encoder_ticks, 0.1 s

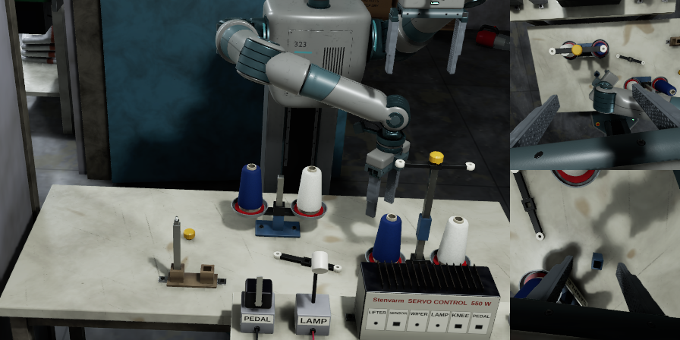R joints 106 0 -110 83 -71 73 33, 587 101 135, -1 -1 -100, -71 71 1, 76. L joints 130 12 -102 49 -58 113 -140, 657 124 538, 0 0 -100, 0 -100 0, 128. Torso joints 587. Base. Camera 2170 -398 1169, -86 10 -50, 9 100 4
3248,2048,796,2996,1240,2880,2419,76,3527,2182,892,2605,1389,3335,453,128,587,0,0,2048

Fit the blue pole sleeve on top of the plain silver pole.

3214,2013,775,2959,1212,2851,2454,76,3527,2182,893,2606,1389,3335,454,128,587,0,0,2048
